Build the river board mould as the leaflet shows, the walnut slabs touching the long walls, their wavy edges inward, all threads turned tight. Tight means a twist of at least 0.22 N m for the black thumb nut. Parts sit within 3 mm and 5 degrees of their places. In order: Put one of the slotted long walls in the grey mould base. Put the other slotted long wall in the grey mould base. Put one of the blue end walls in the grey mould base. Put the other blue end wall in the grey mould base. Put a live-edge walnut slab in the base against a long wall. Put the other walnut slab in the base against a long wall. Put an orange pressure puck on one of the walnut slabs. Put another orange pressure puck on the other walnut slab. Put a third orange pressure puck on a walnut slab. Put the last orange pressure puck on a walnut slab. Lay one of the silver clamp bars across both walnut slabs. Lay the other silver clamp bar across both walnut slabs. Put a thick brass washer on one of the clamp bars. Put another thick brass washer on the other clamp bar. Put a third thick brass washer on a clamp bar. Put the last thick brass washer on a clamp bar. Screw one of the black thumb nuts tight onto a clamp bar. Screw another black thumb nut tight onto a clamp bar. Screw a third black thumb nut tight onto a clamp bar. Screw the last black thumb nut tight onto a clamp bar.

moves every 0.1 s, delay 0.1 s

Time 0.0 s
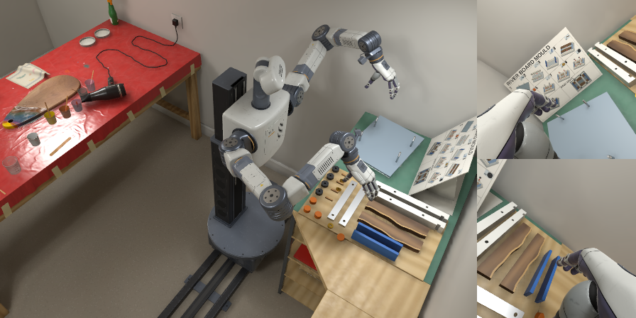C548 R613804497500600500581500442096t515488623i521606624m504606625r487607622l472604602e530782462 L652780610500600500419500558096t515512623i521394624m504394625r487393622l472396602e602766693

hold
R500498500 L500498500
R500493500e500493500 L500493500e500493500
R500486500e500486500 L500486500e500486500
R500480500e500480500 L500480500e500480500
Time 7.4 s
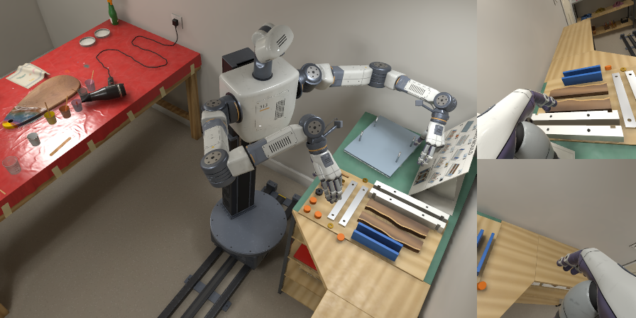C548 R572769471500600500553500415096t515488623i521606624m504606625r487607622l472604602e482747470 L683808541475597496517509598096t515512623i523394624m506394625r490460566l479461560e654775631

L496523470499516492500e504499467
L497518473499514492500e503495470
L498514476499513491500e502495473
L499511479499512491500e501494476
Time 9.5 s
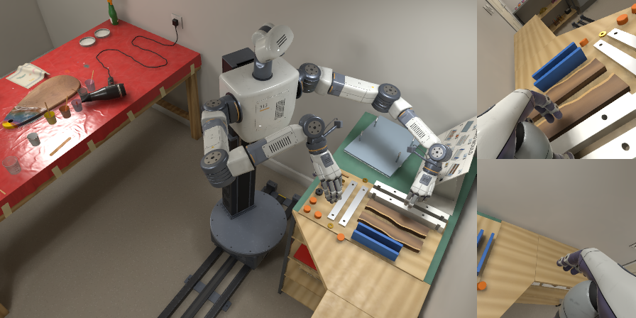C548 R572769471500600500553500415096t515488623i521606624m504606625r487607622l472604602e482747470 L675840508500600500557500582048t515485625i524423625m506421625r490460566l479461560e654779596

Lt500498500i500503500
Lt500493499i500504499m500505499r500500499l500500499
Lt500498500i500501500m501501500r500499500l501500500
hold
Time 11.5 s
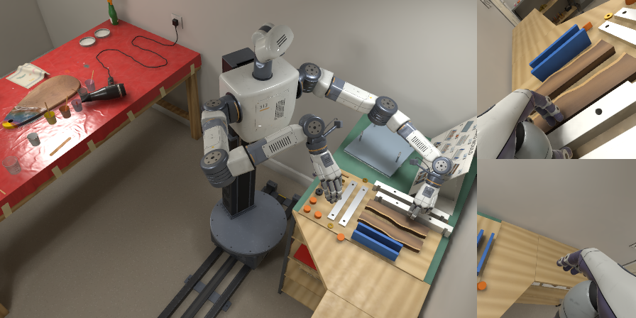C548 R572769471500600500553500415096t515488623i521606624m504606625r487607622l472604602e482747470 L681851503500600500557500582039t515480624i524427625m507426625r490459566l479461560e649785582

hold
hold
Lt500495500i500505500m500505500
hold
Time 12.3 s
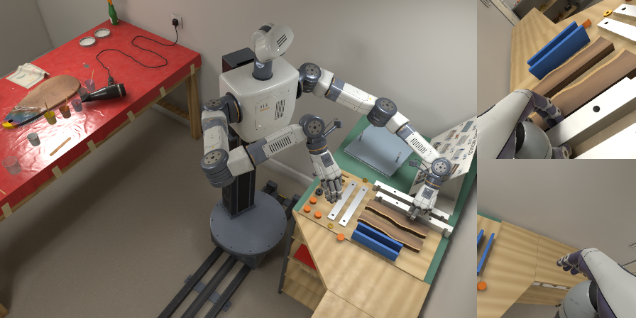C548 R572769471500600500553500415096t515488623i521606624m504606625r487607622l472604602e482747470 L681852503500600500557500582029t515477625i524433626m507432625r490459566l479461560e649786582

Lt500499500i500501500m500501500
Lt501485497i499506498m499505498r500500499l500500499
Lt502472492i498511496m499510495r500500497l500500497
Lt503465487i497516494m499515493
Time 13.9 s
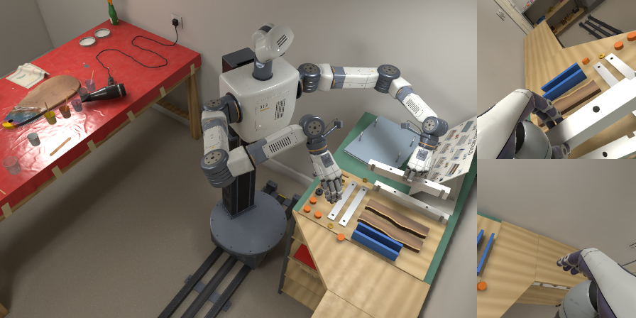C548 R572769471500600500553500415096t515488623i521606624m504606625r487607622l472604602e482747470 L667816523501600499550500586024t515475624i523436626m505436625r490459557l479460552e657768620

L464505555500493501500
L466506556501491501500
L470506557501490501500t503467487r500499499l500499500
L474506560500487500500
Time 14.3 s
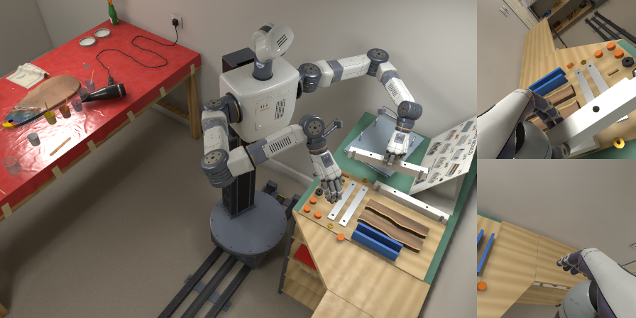C548 R572769471500600500553500415096t515488623i521606624m504606625r487607622l472604602e482747470 L652817546501600499541500591024t515475624i523436626m505436625r490458557l478459551e650766647

L479506562500484500500e455488565
L485506563500481501500e447489561
L493507563500477501500e440488556
L502508563500474501500e435485550
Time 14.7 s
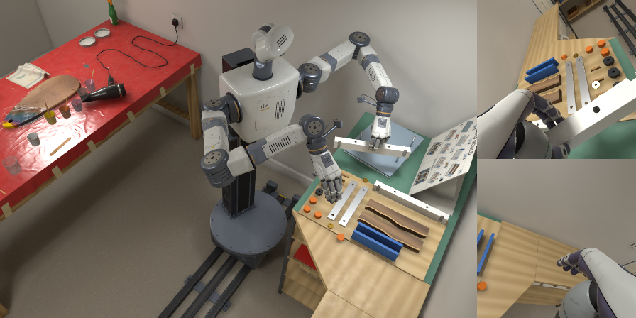C548 R572769471500600500553500415096t515488623i521606624m504606625r487607622l472604602e482747470 L643820571501600499519501598024t514475624i523436626m505436625r490458556l478458551e631761673

L510507560500471500500e437486538
L518506557501469500500e443486529
L522506553501469501500
L525507552501469501500
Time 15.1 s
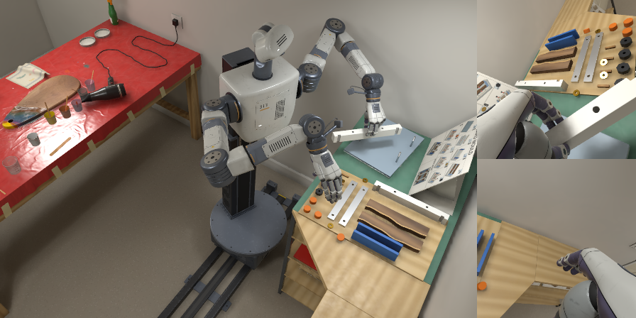C548 R572769471500600500553500415096t515488623i521606624m504606625r487607622l472604602e482747470 L646823596501600499479501598024t514475624i523436626m505436625r490458556l478458551e606755690

L525507549500470500500
L524508546500472499500e473493506
L519509538501476500500
L513510527501483500500
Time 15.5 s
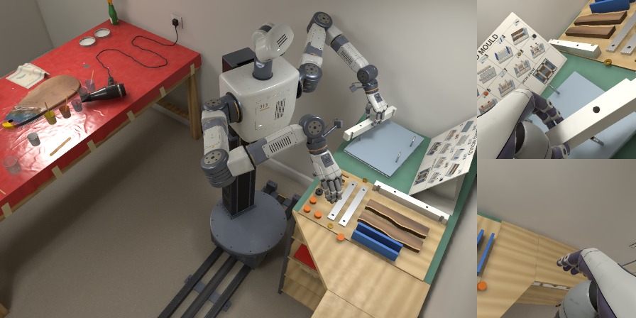C548 R572769471500600500553500415096t515488623i521606624m504606625r487607622l472604602e482747470 L656827616500600499440501580024t514475624i523436626m505436625r490458556l478458551e591750694

L507508514501491500500
L503504505
hold
hold
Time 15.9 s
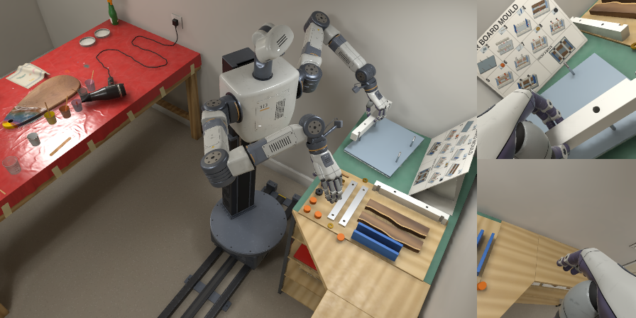C548 R572769471500600500553500415096t515488623i521606624m504606625r487607622l472604602e482747470 L660831624500600500428500569024t514475624i523436626m505436625r490458556l478458551e589750694

hold
hold
L500503500499499500500
L500509500
L500516500
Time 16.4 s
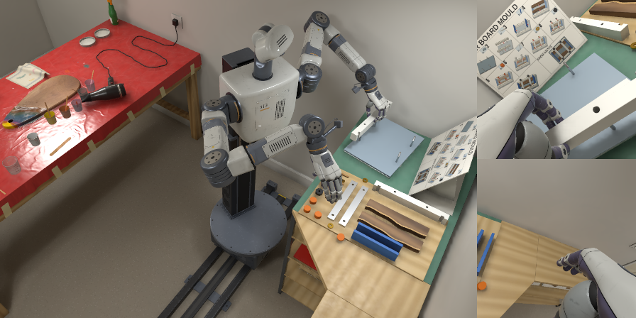C548 R572769471500600500553500415096t515488623i521606624m504606625r487607622l472604602e482747470 L660831624500600499427500569024t514475624i523436626m505436625r490458556l478458551e589750694

L499522500499500500500
L499528500t502467488r499499500e509516499
L500531500e509519500
L500526500e508518499
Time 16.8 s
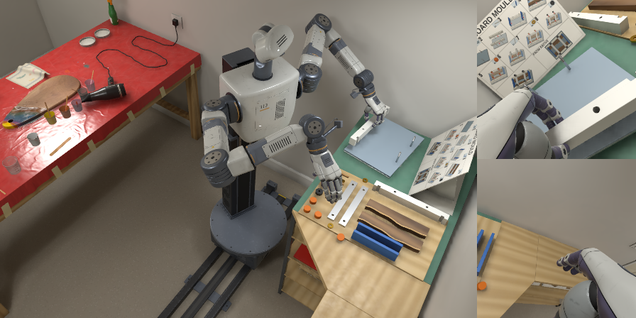C548 R572769471500600500553500415096t515488623i521606624m504606625r487607622l472604602e482747470 L660840624500600498427501568024t514475624i523436625m505436625r490457556l478458551e592754694

L500518500
L499508500
hold
hold
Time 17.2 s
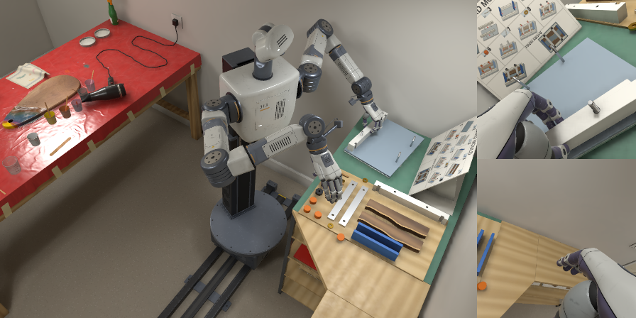C548 R572769471500600500553500415096t515488623i521606624m504606625r487607622l472604602e482747470 L660849624500600498427501568024t514475624i523436625m505436625r489457556l478458551e595760694

hold
L500500500t502474492i499514495m500512495
Lt501491498i500505499m500504499
L499499500t500501500i500499500m500499500
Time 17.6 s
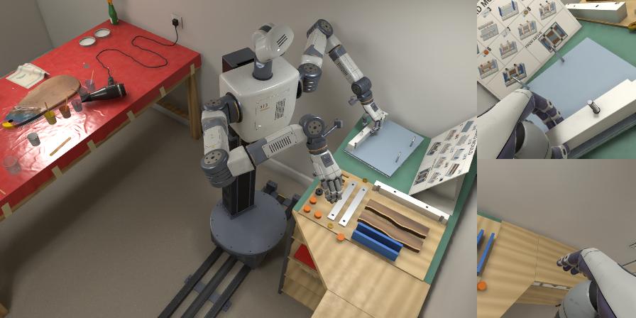C548 R572769471500600500553500415096t515488623i521606624m504606625r487607622l472604602e482747470 L660849624500600498427501568024t514475624i523436625m505436625r489457556l478458551e595760694

Lt500503500i499497500m500497500
Lt500504500i499495500m500495500
Lt501506500i500491500m500491500r500502503l501502503
Lt501504500i501493500m501494500r501503504l500501503
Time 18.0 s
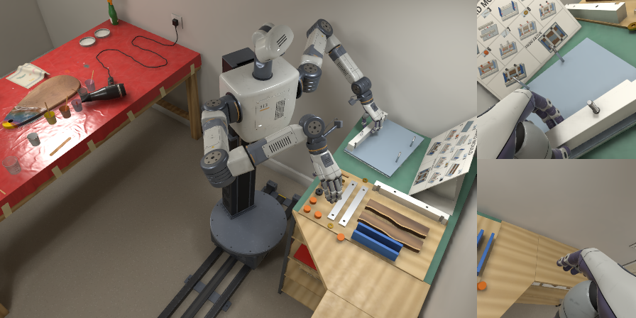C548 R572769471500600500553500415096t515488623i521606624m504606625r487607622l472604602e482747470 L660849624500600498427501568033t514479624i523431626m505431625r489457556l478458551e594760694

Lt501501500r500502507l500501504
hold
Lt501499500r500500504
Ll500500502
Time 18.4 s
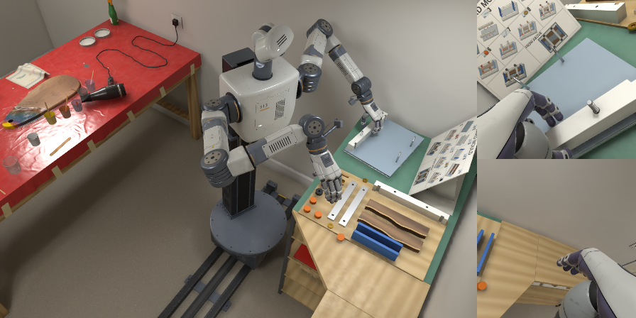C548 R572769471500600500553500415096t515488623i521606624m504606625r487607622l472604602e482747470 L660849624500600498427501568040t515481624i524426626m506426625r490460563l478460556e594760694

L500498500t500499500r500500502
L500495500
L501488499500499500500l501500501
L501480495500498501500
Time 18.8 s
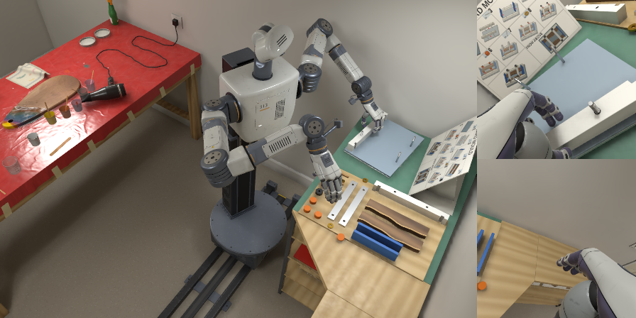C548 R572769471500600500553500415096t515488623i521606624m504606625r487607622l472604602e482747470 L660847624500600498427501568039t515480624i524426626m506426625r490460566l478460557e594759694

L503470482500492501500e498505501
L505466467500486501500l500501501e507522499
Re499500500 L510474452501478500500e530537491
L513487443501474500500e557538477
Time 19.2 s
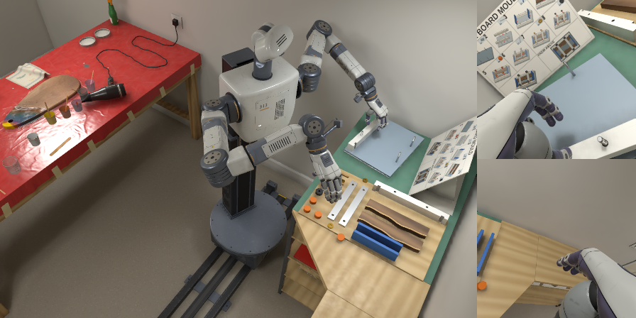C548 R572769471500600500553500415096t515488623i521606624m504606625r487607622l472604602e482747470 L661835615499600498418500557039t515480624i524426626m506426625r490460566l478460558e594761694

L515497437500471500500l501500501
L515502434500470500500
L514504433501469500500
L513504435501470500500
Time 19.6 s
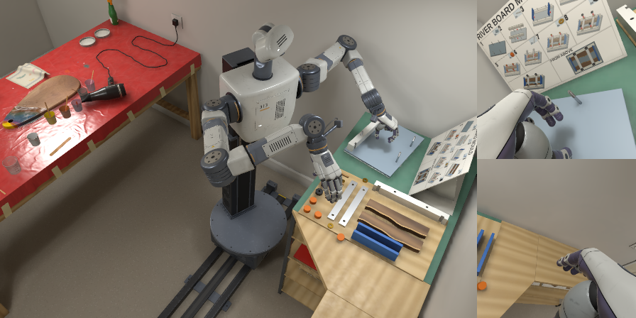C548 R572769471500600500553500415096t515488623i521606624m504606625r487607622l472604602e482747470 L668834589499600498402500519039t515480624i524426626m506426625r490460566l479461559e623772680

L512504436501470500500
L513504436501470500500
L514504434501469500500e535479395
L514505433501469500500e521485398
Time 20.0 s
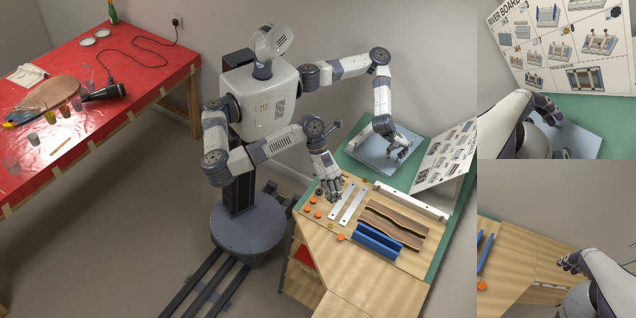C548 R572769471500600500553500415096t515488623i521606624m504606625r487607622l472604602e482747470 L673836563499600499403499476039t515480624i524426626m506426625r490460566l479460559e652764642

L513503433500470499500e507493403
L511505433500470500500e496501406
L512505437500472499500
L512505442500474499500
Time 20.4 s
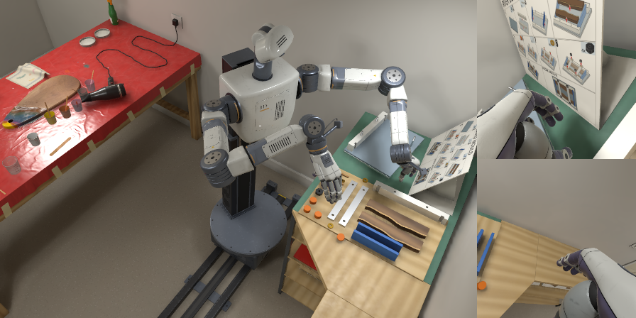C548 R572769471500600500553500415096t515488623i521606624m504606625r487607622l472604602e482747470 L679838535500600500423500437039t515480624i524426626m506426625r490460566l479460559e656760601

L509508455500480500500
L506510469500486500500
L504508485500492499500
L502503495499497499500
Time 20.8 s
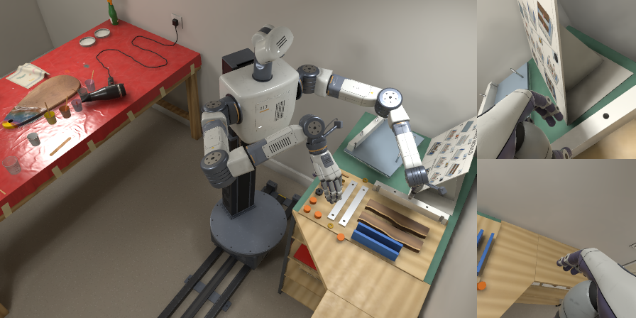C548 R572769470500600500553500415096t515488623i521606624m504606625r487607622l472604602e483747470 L682841518500600500442500419039t515480624i524426626m506426625r490460566l479460559e648767575

hold
hold
L501500500
hold
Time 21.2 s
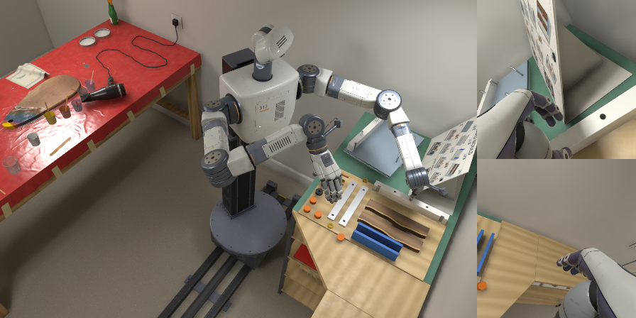C548 R572769471500600500553500415096t515488623i521606624m504606625r487607622l472604602e483747470 L682842518500600499443500418039t515480624i524426626m506426625r490460566l479460559e647768573

L500503500
L499513500
L499522500501500500500
L500526499
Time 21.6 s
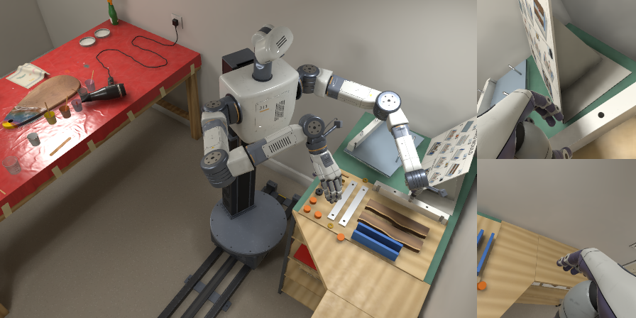C548 R572769471500600500553500415096t515488623i521606624m504606625r487607622l472604602e482747470 L682845518500600500443500418039t515480624i524426626m506426625r490460566l479460559e647769573

L500523499
L499513500
hold
hold
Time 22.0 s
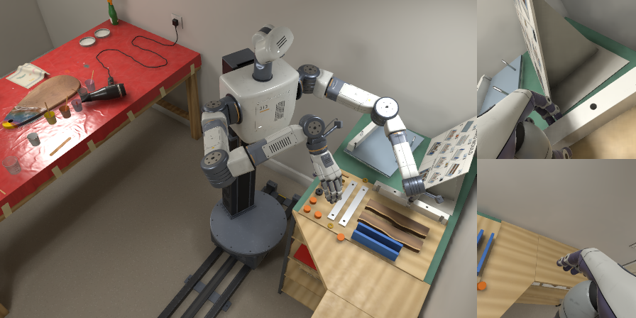C548 R572769470500600500553500415096t515488623i521606624m504606625r487607622l472604602e483747470 L682853517500600500443501418039t515480624i524426626m506426625r490460566l479460559e646774570

hold
Lt500498500i500503500m500503500
Lt500495500i500506500m500505500
Lt500495500i500506500m500505500
